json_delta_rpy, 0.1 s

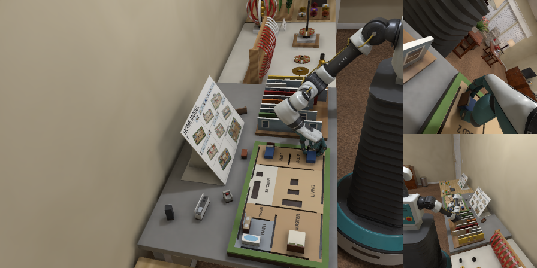R 413 -295 47, 16 10 -98, -25 97 6, 35, tips 16 20 124, 24 70 126, 7 71 125, -10 43 56, -22 42 51. Base. Camera 1531 -23 1078, -63 -46 -62, -51 85 -12

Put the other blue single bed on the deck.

{"arm": {"position": {"x": -0.1, "y": 0.1, "z": 4.7}, "grip": 0.71, "thumb": {"thumb_x": -0.5, "thumb_y": -9.5, "thumb_z": -0.6}, "index": {"index_x": 0.0, "index_y": 8.3, "index_z": -0.5}, "middle": {"middle_x": -0.1, "middle_y": 7.8, "middle_z": 0.0}, "ring": {"ring_x": 0.5, "ring_y": 0.0, "ring_z": 2.9}, "little": {"little_x": -0.2, "little_y": -0.5, "little_z": 1.6}}}
